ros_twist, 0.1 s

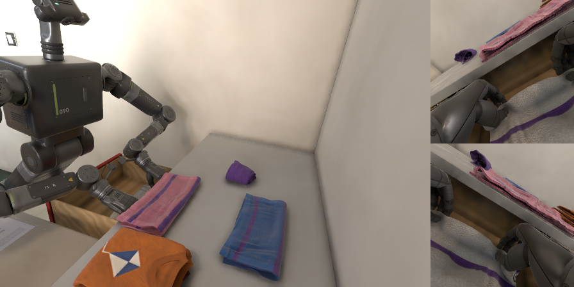R 401 -64 692, 24 18 -95, 96 8 25, 5, tips 17 39 124, 21 59 126, 4 58 126, -13 52 122, -28 53 109. L 387 103 692, 26 -14 -95, -96 -9 -25, 2, tips 17 -42 123, 21 -60 126, 4 -58 125, -13 -52 122, -28 -54 109. Base. Camera 875 -593 1304, -32 86 -40, 92 38 9

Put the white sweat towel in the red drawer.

right_twist: {linear: {x: 0.009, y: 0.001, z: -0.023}, angular: {x: 0.01, y: -0.07, z: 0.01}}
right_gripper: {position: 0.000}
right_thumb: {thumb_x: 0.000, thumb_y: 0.000, thumb_z: 0.000}
right_index: {index_x: 0.000, index_y: 0.000, index_z: 0.000}
right_middle: {middle_x: 0.000, middle_y: 0.000, middle_z: 0.000}
right_ring: {ring_x: 0.000, ring_y: 0.000, ring_z: 0.000}
right_little: {little_x: 0.000, little_y: 0.000, little_z: 0.000}
left_twist: {linear: {x: 0.004, y: 0.001, z: -0.022}, angular: {x: 0.01, y: -0.07, z: -0.02}}
left_gripper: {position: 0.000}
left_thumb: {thumb_x: 0.000, thumb_y: 0.000, thumb_z: 0.000}
left_index: {index_x: 0.000, index_y: 0.000, index_z: 0.000}
left_middle: {middle_x: 0.000, middle_y: 0.000, middle_z: 0.000}
left_ring: {ring_x: 0.000, ring_y: 0.000, ring_z: 0.000}
left_little: {little_x: 0.000, little_y: 0.000, little_z: 0.000}
cmd_vel: {linear: {x: 0.000, y: 0.000}, angular: {z: 0.00}}
